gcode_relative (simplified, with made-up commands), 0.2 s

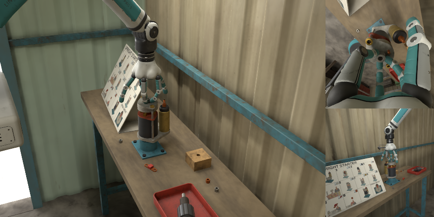R 622 206 220, -1 0 -100, -4 -100 0, 20, tips 0 -16 146, 89 -29 145, 12 16 146, -11 15 146, -89 -29 145. Camera 132 -825 757, 42 78 -45, 88 -47 0

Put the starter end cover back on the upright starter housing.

G91 G1 X0.2 Y0.2 Z-4.8 A0.0 B0.0 C0.0 S5.5
M100 (thumb) 0.0 -1.1 0.0
M100 (middle) -1.1 -0.2 -0.3
